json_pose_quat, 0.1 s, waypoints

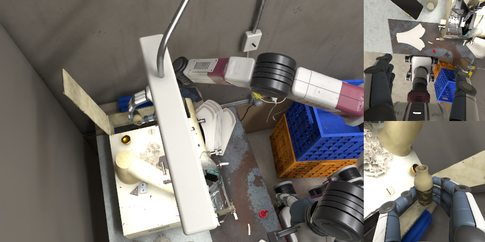R 762 -502 190, 79 24 -56, 61 -42 68, 30, tips 0 -25 145, 23 23 146, 0 23 147, -23 23 146. L 461 -13 398, 0 0 -100, 0 -100 0, 126, tips 0 76 145, 23 -74 147, 0 -74 147, -23 -74 147. Camera 725 9 1106, -11 -44 -89, -97 24 0
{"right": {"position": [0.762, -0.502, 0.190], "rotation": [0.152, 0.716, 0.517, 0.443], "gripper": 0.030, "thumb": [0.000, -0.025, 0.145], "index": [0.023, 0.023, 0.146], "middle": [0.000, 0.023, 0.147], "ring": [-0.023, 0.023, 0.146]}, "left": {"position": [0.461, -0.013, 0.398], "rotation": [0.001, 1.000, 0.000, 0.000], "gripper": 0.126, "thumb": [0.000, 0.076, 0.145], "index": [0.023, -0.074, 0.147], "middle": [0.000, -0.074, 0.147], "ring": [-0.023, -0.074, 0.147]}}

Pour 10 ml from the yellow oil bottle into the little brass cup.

{"right": {"position": [0.693, -0.486, 0.207], "rotation": [0.074, 0.725, 0.507, 0.459], "gripper": 0.016, "thumb": [0.000, -0.012, 0.142], "index": [0.023, 0.018, 0.145], "middle": [0.000, 0.017, 0.145], "ring": [-0.023, 0.018, 0.145]}, "left": {"position": [0.460, -0.013, 0.398], "rotation": [0.000, 1.000, 0.000, 0.001]}}
